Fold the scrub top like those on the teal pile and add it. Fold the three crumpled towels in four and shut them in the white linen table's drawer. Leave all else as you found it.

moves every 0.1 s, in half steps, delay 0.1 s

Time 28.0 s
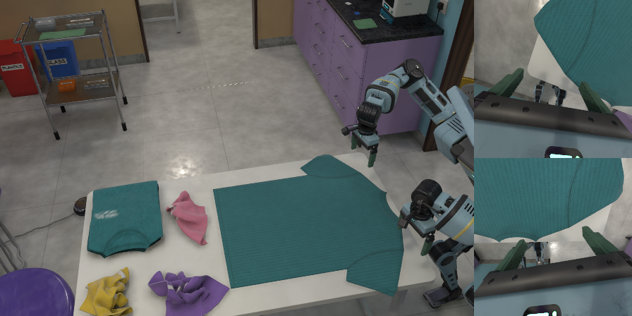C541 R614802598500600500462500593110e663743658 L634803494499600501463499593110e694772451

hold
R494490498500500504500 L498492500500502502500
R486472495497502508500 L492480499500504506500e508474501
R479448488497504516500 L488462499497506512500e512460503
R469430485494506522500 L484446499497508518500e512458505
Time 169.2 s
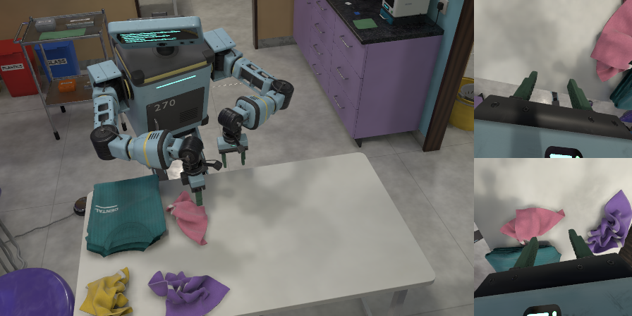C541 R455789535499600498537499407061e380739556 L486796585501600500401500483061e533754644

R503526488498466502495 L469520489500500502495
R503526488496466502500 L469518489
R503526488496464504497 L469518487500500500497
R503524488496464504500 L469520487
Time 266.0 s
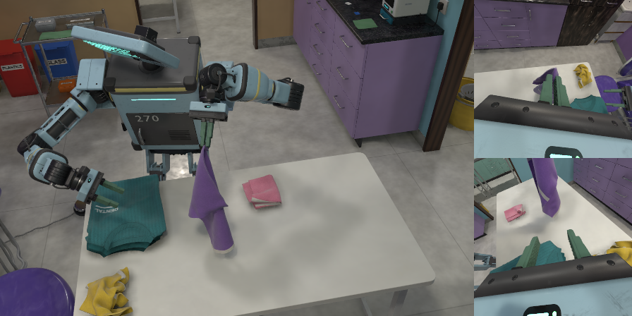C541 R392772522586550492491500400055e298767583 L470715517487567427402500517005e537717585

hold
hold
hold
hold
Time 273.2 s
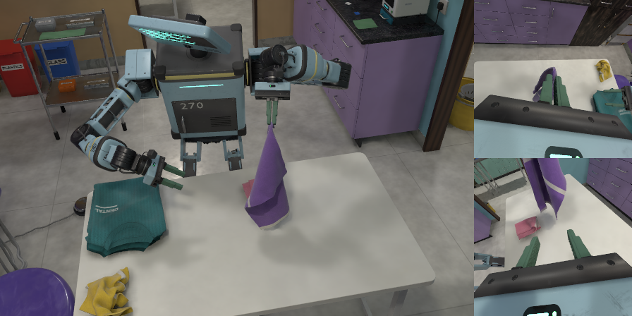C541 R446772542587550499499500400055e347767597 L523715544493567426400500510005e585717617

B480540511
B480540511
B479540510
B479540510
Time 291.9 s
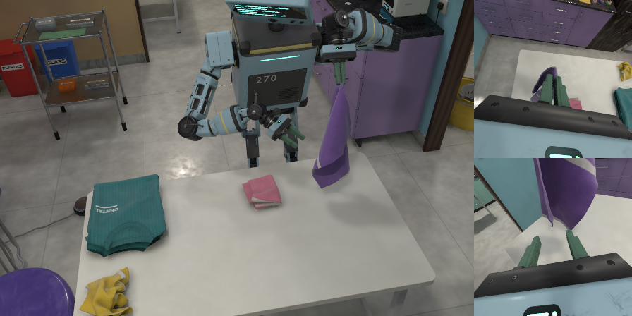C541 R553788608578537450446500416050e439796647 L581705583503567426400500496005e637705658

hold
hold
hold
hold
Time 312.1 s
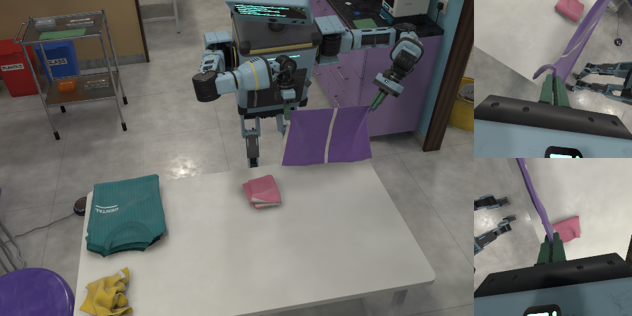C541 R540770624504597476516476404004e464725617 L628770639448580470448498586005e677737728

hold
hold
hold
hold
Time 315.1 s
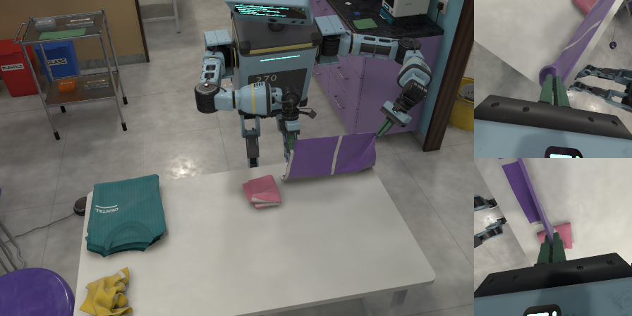C541 R543788599503598481516480403004e464736616 L633789615447582481445483582005e675742702

R506524452492500499500 L510524449487502493500
R504526450492500499500 L510524449487504493500
R504524450494500500500 L510524449487502493500e488504469
R506524450494500498500 L510524449487502491500
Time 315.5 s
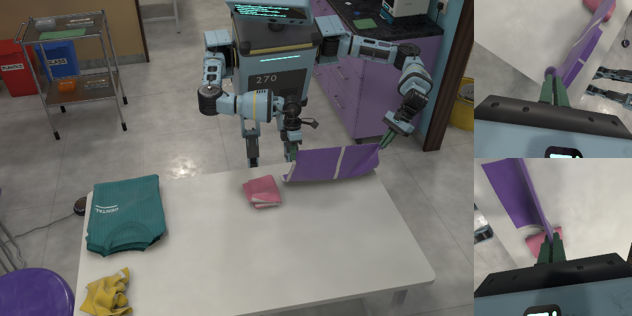C541 R545794589503597476516476404004e466739616 L635794604450583474446493584005e673745695

R506524450492500497500 L510522449485504489500
R504522448492500499500 L510524449485506489500
R504522446492500499500 L510522449485506489500
R506522446492500499500 L510522449485506489500
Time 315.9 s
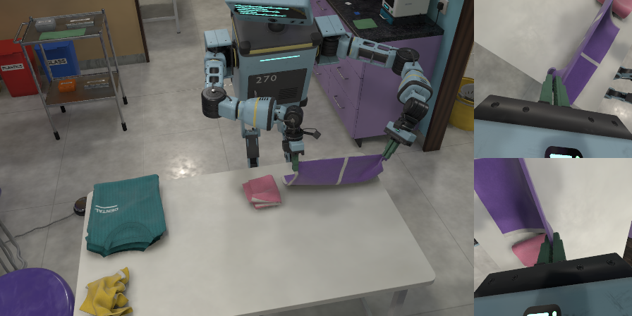C541 R547799578505596472516472405004e469742616 L636799593455583468448505586005e670747688

R506522448492500499500 L510522449485506487500
R504520448492500499500e522506502 L510522449485506487500
R504520446492500499500e522506502 L510522449485506487500
R506518446492500497500e526510502 L510520449487506487500
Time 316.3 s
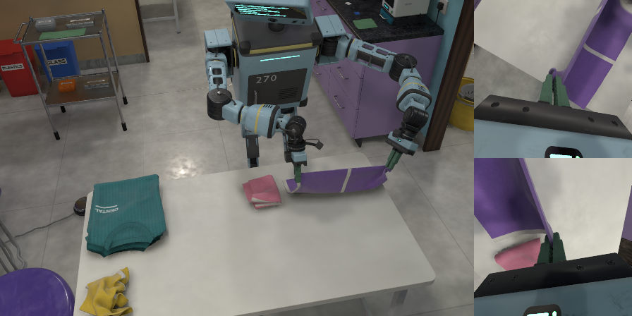C541 R548804568505595468516468407004e474744616 L638804582460583462453517587005e666750680

R504520446494500500500e528514502 L510520447489506487500
R504514446494500500500e532510505 L510514447489508487500
R504514456494500500500 L509514459493506487500
R503506468 L510508471495504490500
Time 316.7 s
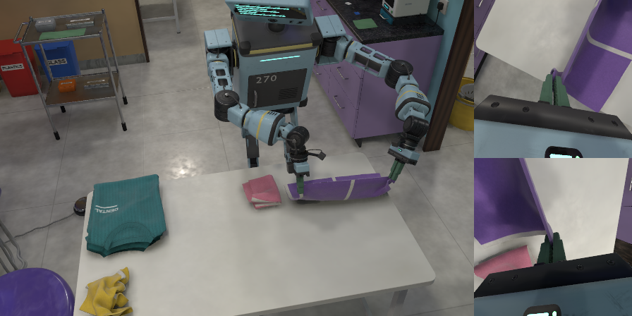C541 R550808557506593465515464408004e481747617 L640808572465584458460527587005e660752672

R499504484 L507506485
hold
R498498496498500500500
hold
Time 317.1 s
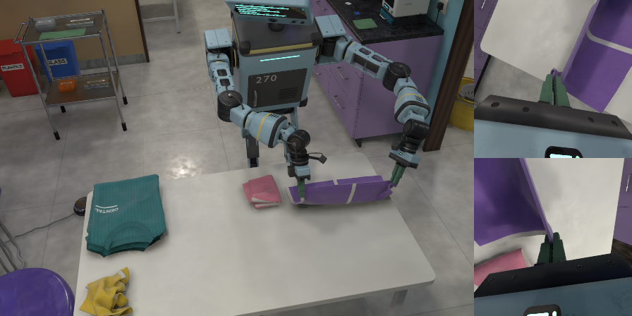C541 R551809554506593464515463408004e484748617 L640809569467584457461529587005e657753668

hold
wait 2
R495498508496500500500 L505498508496502496500
R494498520494500500500 L505498518493504493500
R491498531490500499500 L504498530487506489500
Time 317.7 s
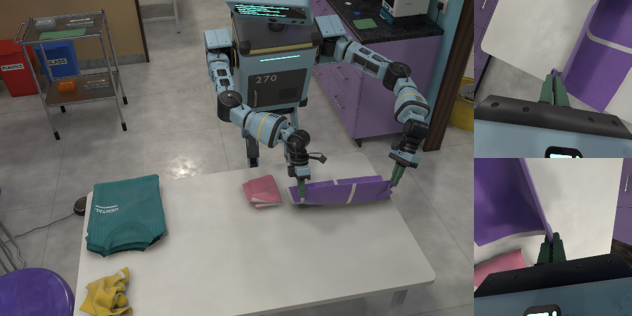C541 R551809554507592462516462409004e483748617 L640809569468584457462530587005e657753669

R491498541488500499500 L501500538485508485500e538488549
R488500545486502497500 L501500542483510485500e538486551
R488502545484502497500 L501500540483510485500
R488508543484500499500 L501510542483510485500
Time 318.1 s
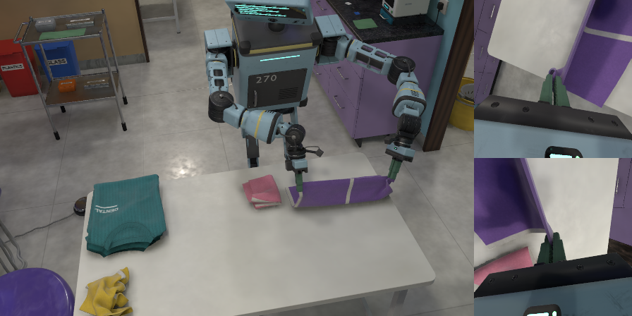C541 R549809563508589455515454412004e474748616 L639809576473582450470542586005e664751678

R491514541484500499500 L501514542481510482500
R491516539482500499500e478506502 L500518544481510482500
R489516539482502499500e480506502 L501516542481510482500
R491520539482502497500e484514503 L501520540483512485500
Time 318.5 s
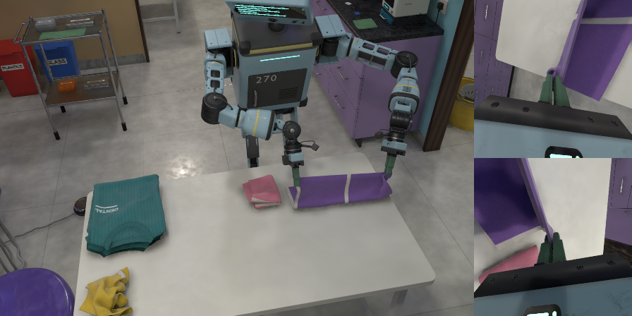C541 R548811571510584446514445418004e468749616 L638811583478579443480554582005e670751689

R491528537484500497500 L501526540485512485500
R489530531484500499500 L501528536485512487500
R490530529484502499500 L501530534485512489500
R491534531484502499500 L503534534485512489500
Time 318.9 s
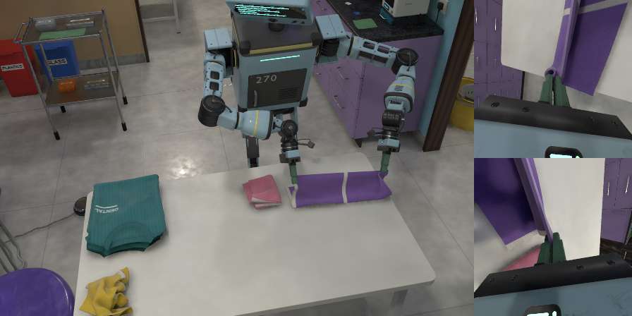C541 R546816579512576436513435425004e466753617 L637816592481574436493564576005e672752697

R492534529482500499500 L501534532485512487500
R492538527486500499500 L502536528487510487500
R492542523488500499500 L504540524489510489500
R492542519490502499500e507528509 L504540520491510491500
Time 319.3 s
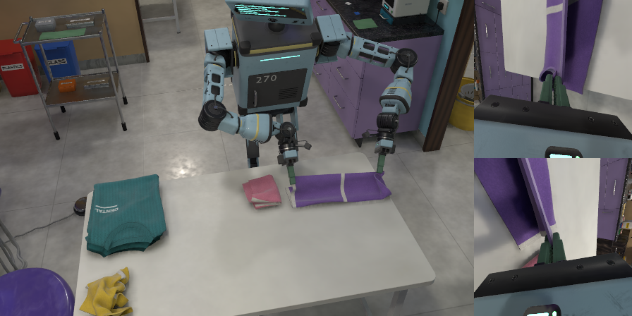C541 R545824586513567427511426433004e466760619 L635824599480568429506573568005e673756702

R493542517490502499500 L504540520491510489500
R493534513492500499500 L505532516493506491500
R493528511494500500500 L505526512495504494500
hold
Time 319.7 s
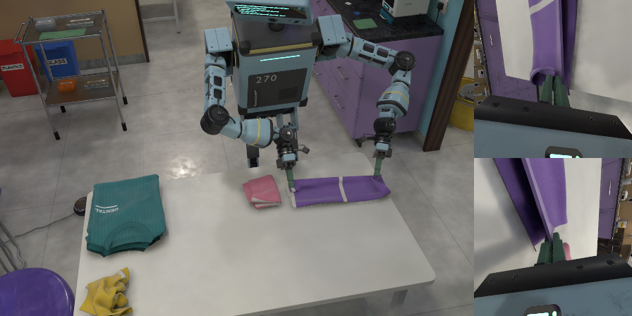C541 R545833590513563423511422438004e468767621 L635833603479565427515576563005e673760705

R494504500
R494500498 L510502503500500496500
hold
hold
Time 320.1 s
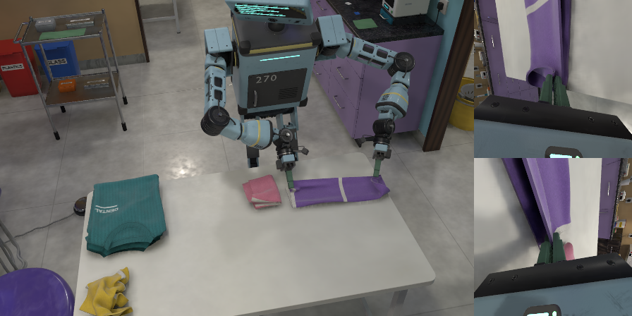C541 R545834591514562422510421439004e468768621 L634834603478564426516577562005e672761705

hold
R494500498500502500514 L508502501500500498506
R494500498500502500508
hold
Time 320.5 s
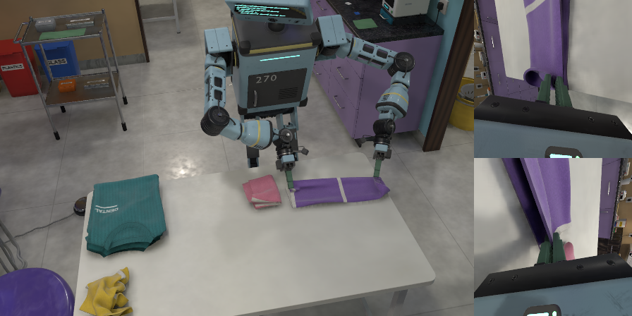C541 R544834591513562422510421439004e468768621 L635834603478564426517577562011e672761705

hold
hold
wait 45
R500500500500500500511 L500500500500500500511
hold
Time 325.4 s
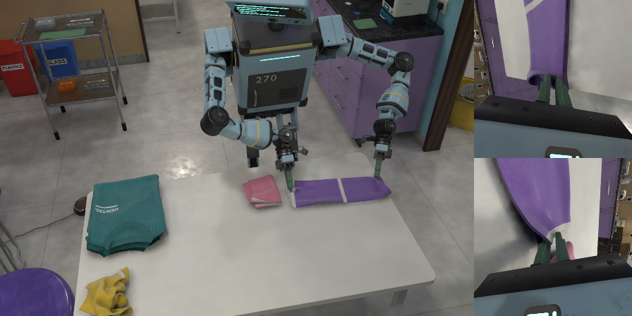C541 R544834591513562422510421439012e467768621 L635834603479564426517577562011e672761706

hold
hold
hold
hold
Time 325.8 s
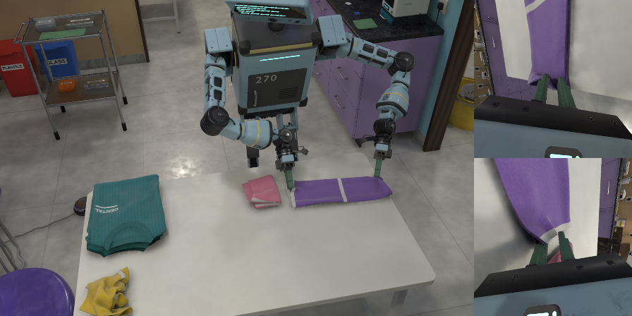C541 R544834591513561422510421439022e467768621 L635833603479563426517577561021e672761706

L502506502
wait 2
R499498508 L505504508502498498500
R499496516500500500504 L511502515502498498503
R498494526 L518498524
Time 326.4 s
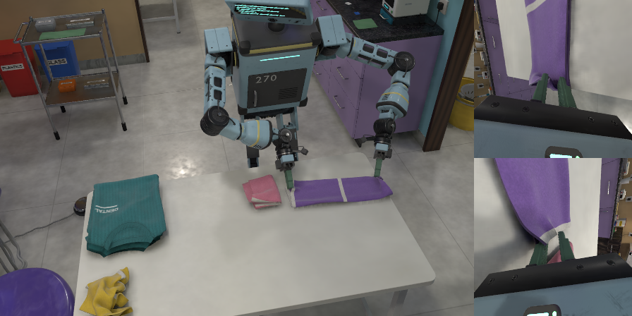C541 R544834591513561422510421439022e467768621 L636833603479564426517577561021e673761706

R495492532 L524496530
R495490536 L523494532
R495488536e500496498 L522490532502500500504
R497478534506504496500 L520480532506494504500
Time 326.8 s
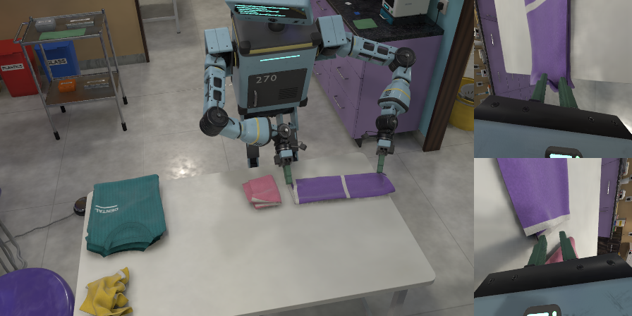C541 R543832598513561422510421439026e466769622 L640832609480564426517577562024e674758711

R499466532515508493505 L516466531511486507504
R500458528521512490500 L511458535517478507500
R500454526523516488508 L507452535519474510503
R502454520521518488500 L504452526519474512500
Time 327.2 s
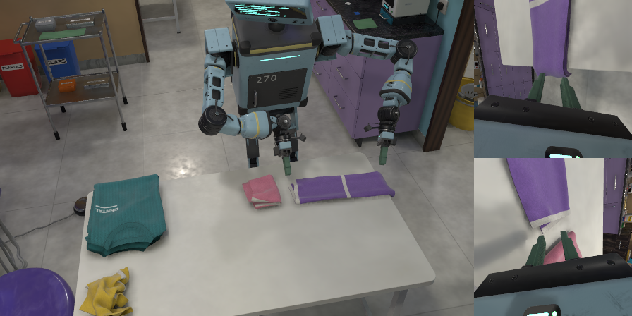C541 R542826605512568428503427432031e465767621 L643826617484569429508572569031e676751718

R503454512521518490500 L501456518519474512500
R504458500519518489500e496482494 L495458508519472510500
R504458494517518489504 L492458499519472510504
R507460493517520489500 L490460497517472511500
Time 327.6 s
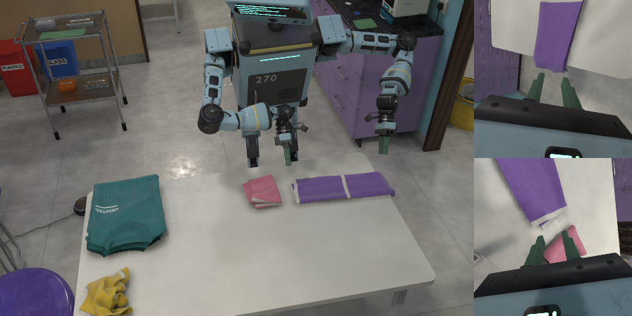C541 R542817608510577437490437423035e464764620 L643817621490576436490563577034e677746721

R507458493517520489500 L492460497517472511500
R506460495517520489500 L492460497517472511500
R504460494517520489504 L490458497517472511505
R506460495517520489500 L490458497517472509500
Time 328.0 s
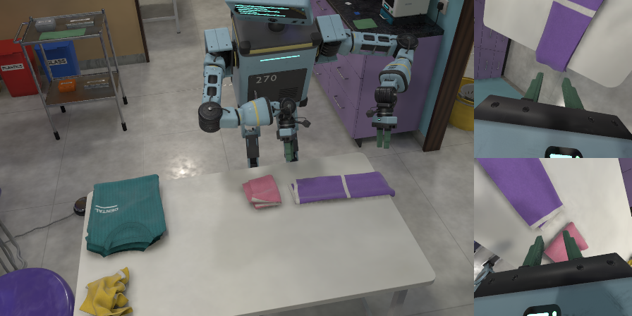C541 R544807606507584447472450418039e464761619 L641807621496584446465550580038e677746717

R506460495517518489500 L492460497517472509500
R504468494513514491500 L492468499513478507500
R504476496510510495500 L494476500509484507500e499492484
R502488498506506498500 L496488500506492504500
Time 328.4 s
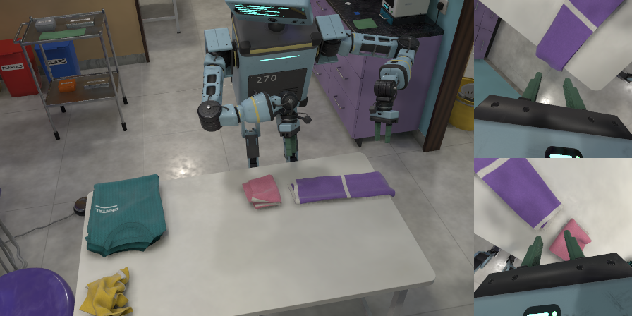C541 R545799605507590456458463417043e465759618 L639799620500590455447537576043e676746712

R502496498502502498504
hold
R500500500498500500497
hold
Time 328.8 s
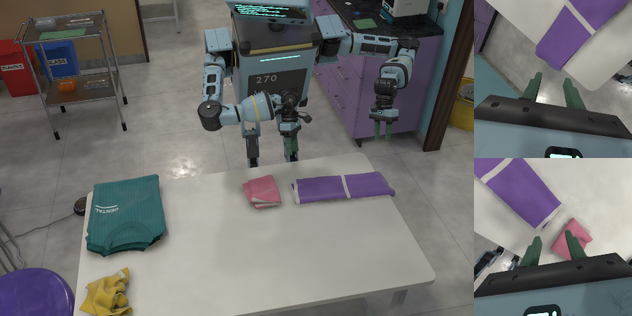C541 R545797605507591459456466417047e465759618 L639797620499591458443534575043e676745710

hold
hold
R480494500502504498500e482492501 L480502494502492500505
R458488499502510496500e460492503 L457502486504484502504
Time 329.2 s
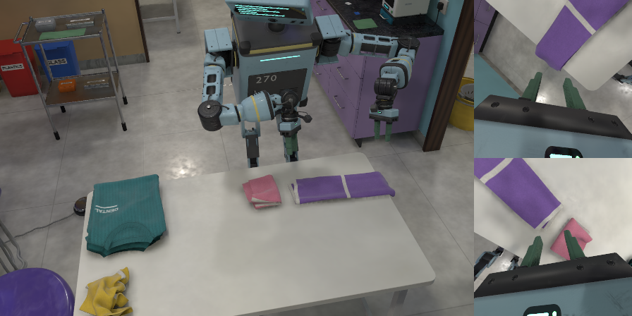C541 R545797605507591458456465417044e465759618 L639797620499591458443535575043e676745710

R434482495503518492500e437494507 L428502478506476504500
R418480497505522490500 L412504473507470507503
R408476497505522490500 L402506470509468507500
R408474497505522492500 L402504470509466507500
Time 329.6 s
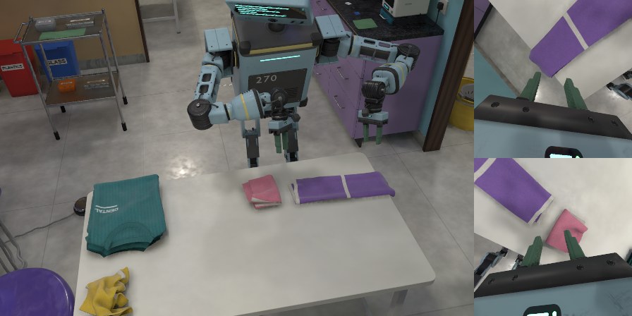C541 R535794604507591459447469421044e453758620 L628798617502592461433530568047e673749696

R410476497505524492500 L402504470509466507500e442516399
R410476499505524490500 L402504470507466507504e435512404
R408476497505524490500 L402506472507466507500e427514410
R408476497505524490500 L404508474509466507500e422518417
